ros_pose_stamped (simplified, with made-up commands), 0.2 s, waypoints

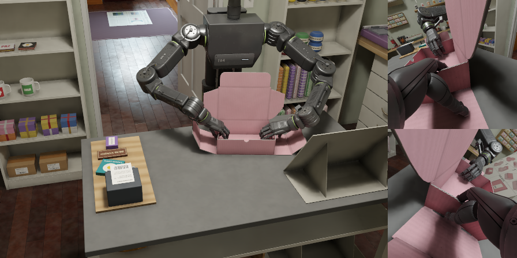R 459 -138 28, -16 6 -98, 12 99 4, 12, tips 16 38 103, 18 48 102, 4 76 105, -10 76 102, -23 78 91. L 464 100 24, -43 -20 -88, -4 98 -20, 73, tips 11 10 103, 17 -73 106, 3 -79 105, -11 -79 102, -24 -83 89. Base. Camera 1923 -443 975, -85 12 -52, 13 99 1
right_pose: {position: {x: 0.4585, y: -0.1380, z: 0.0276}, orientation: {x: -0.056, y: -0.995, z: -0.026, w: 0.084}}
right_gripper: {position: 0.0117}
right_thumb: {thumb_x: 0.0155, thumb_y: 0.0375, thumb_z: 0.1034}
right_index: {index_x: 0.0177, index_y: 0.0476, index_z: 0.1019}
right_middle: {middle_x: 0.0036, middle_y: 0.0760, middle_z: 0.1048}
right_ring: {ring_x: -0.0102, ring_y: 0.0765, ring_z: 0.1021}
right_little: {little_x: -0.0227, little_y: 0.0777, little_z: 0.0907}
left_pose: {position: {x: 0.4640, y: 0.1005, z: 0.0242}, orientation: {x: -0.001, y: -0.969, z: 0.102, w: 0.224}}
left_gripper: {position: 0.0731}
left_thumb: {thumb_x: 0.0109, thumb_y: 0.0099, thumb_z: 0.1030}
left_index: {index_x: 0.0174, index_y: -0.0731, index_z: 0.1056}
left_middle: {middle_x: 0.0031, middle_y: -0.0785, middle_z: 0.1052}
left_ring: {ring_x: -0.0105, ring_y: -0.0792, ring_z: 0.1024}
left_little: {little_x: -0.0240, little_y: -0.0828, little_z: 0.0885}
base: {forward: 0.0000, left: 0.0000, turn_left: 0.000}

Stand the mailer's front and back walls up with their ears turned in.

right_pose: {position: {x: 0.4595, y: -0.1381, z: 0.0231}, orientation: {x: -0.056, y: -0.995, z: -0.026, w: 0.082}}
right_gripper: {position: 0.0000}
right_thumb: {thumb_x: 0.0164, thumb_y: 0.0512, thumb_z: 0.0977}
right_index: {index_x: 0.0168, index_y: 0.0364, index_z: 0.0970}
right_middle: {middle_x: 0.0036, middle_y: 0.0762, middle_z: 0.1048}
right_ring: {ring_x: -0.0102, ring_y: 0.0767, ring_z: 0.1021}
right_little: {little_x: -0.0229, little_y: 0.0776, little_z: 0.0908}
left_pose: {position: {x: 0.4636, y: 0.1005, z: 0.0213}, orientation: {x: 0.000, y: -0.966, z: 0.100, w: 0.237}}
left_gripper: {position: 0.0733}
left_thumb: {thumb_x: 0.0108, thumb_y: 0.0106, thumb_z: 0.1025}
left_index: {index_x: 0.0181, index_y: -0.0726, index_z: 0.1052}
left_middle: {middle_x: 0.0031, middle_y: -0.0782, middle_z: 0.1051}
left_ring: {ring_x: -0.0105, ring_y: -0.0795, ring_z: 0.1016}
left_little: {little_x: -0.0238, little_y: -0.0831, little_z: 0.0889}
